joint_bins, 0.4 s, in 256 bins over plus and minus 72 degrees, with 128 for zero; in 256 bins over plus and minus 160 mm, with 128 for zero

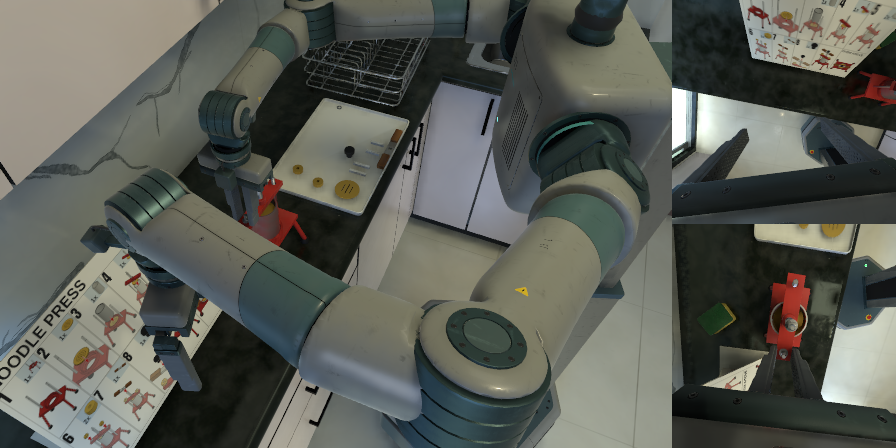R joints 85 7 -87 82 -95 91 6, 618 61 1070, 0 0 -100, -94 35 0, 25. L joints 125 55 -122 96 -71 86 -145, 600 413 1230, 0 0 -100, 0 -100 0, 128. Torso joints 850. Camera 397 749 1891, 3 -64 -77, -100 -6 0

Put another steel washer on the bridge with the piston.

132 129 130 125 131 131 125 51 128 128 128 128 128 128 128 255 128
